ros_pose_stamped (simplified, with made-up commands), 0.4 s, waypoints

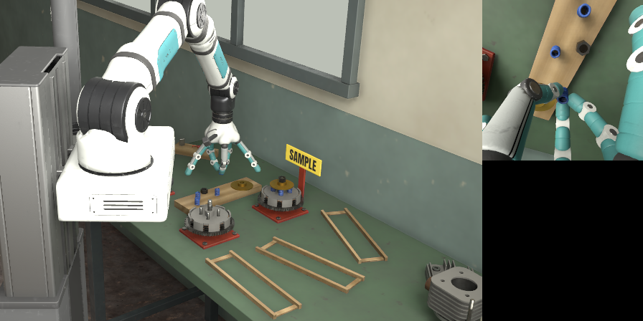R 286 610 89, 0 1 -100, -14 99 1, 11, tips 0 -12 146, 102 -33 138, 8 11 146, -8 11 147, -102 -33 138. Base. Camera 229 -1237 904, 6 92 -39, 100 -5 4
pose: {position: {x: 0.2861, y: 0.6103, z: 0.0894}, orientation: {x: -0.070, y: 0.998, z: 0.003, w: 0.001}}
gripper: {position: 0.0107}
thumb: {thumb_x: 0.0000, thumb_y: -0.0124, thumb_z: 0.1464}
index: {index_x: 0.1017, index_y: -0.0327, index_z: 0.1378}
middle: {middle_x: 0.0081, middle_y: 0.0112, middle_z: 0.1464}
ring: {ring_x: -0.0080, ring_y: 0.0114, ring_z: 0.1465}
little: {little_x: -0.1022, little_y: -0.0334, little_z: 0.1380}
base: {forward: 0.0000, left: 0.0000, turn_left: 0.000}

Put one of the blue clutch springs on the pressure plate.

pose: {position: {x: 0.2652, y: 0.5258, z: 0.1392}, orientation: {x: -0.070, y: 0.998, z: 0.001, w: 0.000}}
gripper: {position: 0.0000}
thumb: {thumb_x: 0.0000, thumb_y: -0.0060, thumb_z: 0.1429}
index: {index_x: 0.0931, index_y: -0.0302, index_z: 0.1428}
middle: {middle_x: 0.0047, middle_y: 0.0064, middle_z: 0.1435}
ring: {ring_x: -0.0043, ring_y: 0.0068, ring_z: 0.1436}
little: {little_x: -0.0923, little_y: -0.0305, little_z: 0.1437}
base: {forward: -0.0002, left: 0.0000, turn_left: 0.000}
